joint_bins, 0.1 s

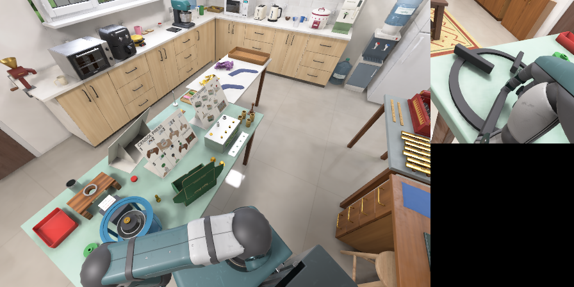R joints -68 89 105 -57 22, 197 411 22, -16 21 -96, 63 77 6, 47, tips 15 4 125, 16 89 126, 6 44 69. Torso joints 894. Base. Camera 6 131 1063, 55 -36 -76, -55 -84 0

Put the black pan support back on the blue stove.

128 128 128 128 128 85 128 128 128 128 128 128 128 128 128 128 128 128 128
